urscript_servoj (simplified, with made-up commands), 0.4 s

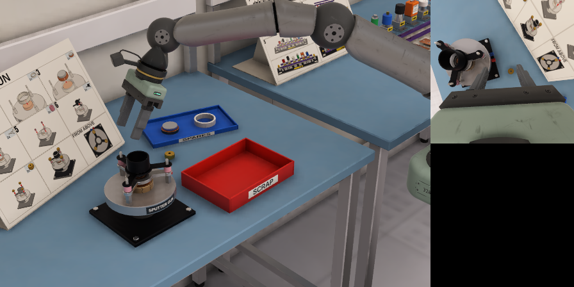R joints 45 55 2 44 15 59 -38, 636 -506 1014, 45 -9 -89, -20 -98 0, 63. Torso joints 494. Base. Camera 1445 669 1810, -58 -63 -51, -73 68 -2
servoj([0.7867, 0.9583, 0.0311, 0.7698, 0.2658, 1.0238, -0.6671])
rq_move(109)
set_torso([0.494])
set_base([0.000, 0.000, 0.0000])

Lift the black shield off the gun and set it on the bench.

servoj([0.5991, 0.8558, -0.0929, 0.8332, 0.2027, 1.0138, -0.2962])
set_base([0.000, 0.000, 0.0003])
